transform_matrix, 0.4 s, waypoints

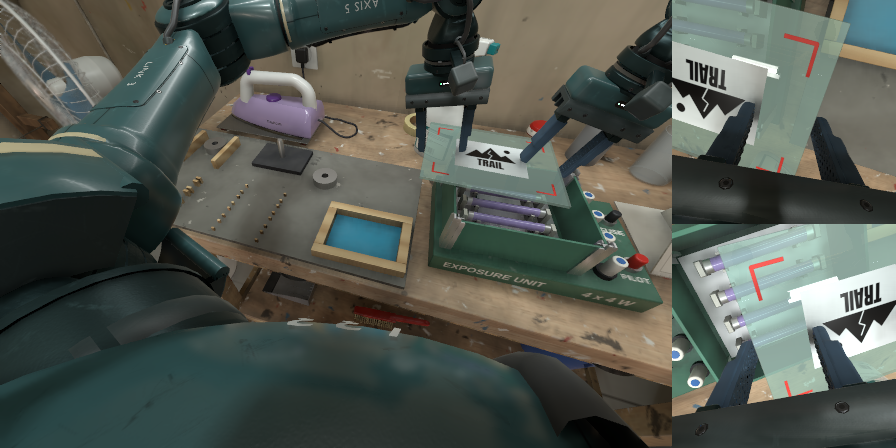R 570 -21 168, -6 21 -98, -29 93 22, 53. L 521 133 168, 7 -21 -98, -30 93 -22, 54. Base. Head 36 50. Camera 92 45 430, 52 38 -77, 59 -81 0
right matrix: -0.956 -0.287 -0.064 0.570 -0.294 0.933 0.209 -0.021 -0.001 0.218 -0.976 0.168; gripper: 0.053
left matrix: -0.953 -0.295 0.071 0.521 -0.304 0.930 -0.206 0.133 -0.005 -0.218 -0.976 0.168; gripper: 0.054
base: 0.000 0.000 0.000
head: 0.627 0.874

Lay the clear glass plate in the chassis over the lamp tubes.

right matrix: -0.952 -0.296 -0.073 0.565 -0.305 0.921 0.243 -0.008 -0.005 0.254 -0.967 0.171; gripper: 0.050
left matrix: -0.955 -0.285 0.084 0.522 -0.297 0.923 -0.244 0.123 -0.008 -0.258 -0.966 0.171; gripper: 0.050
base: 0.005 -0.030 -0.028
head: 0.625 0.874
